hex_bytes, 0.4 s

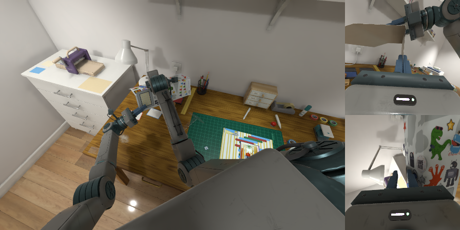R -105 502 650, -24 54 81, 24 84 -49, 26. L -150 581 537, 79 -33 52, 45 -26 -85, 0. Head -26 50. Camera 836, 0 77 64, 100 0 0

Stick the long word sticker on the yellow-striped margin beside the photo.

80180980E800800800C3D800800800800800800FFF800800
